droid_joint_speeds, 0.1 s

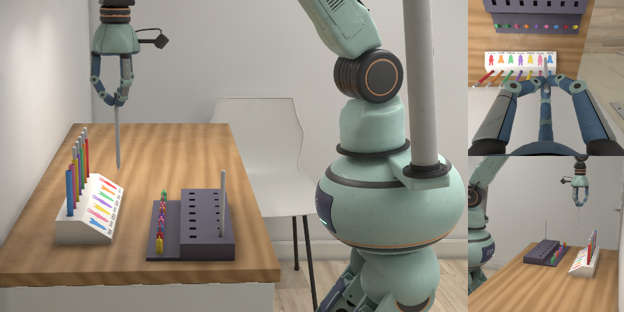R joints -15 23 80 -2 70 -44, 517 138 289, 0 0 -100, 51 86 1, 3, tips 0 -8 145, 9 5 146, -9 5 146. Torso joints 276. Base. Camera 414 1594 558, -9 -96 -26, -100 9 2

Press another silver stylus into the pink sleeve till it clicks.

[0.18, 0.53, -1.07, 0.03, 0.54, -0.21, 0.98, 0.000, 0.000, 0.000, 0.000, 0.000, 0.000, 0.000, 0.000, 0.000, 0.000, 0.000, 0.000, 0.00]
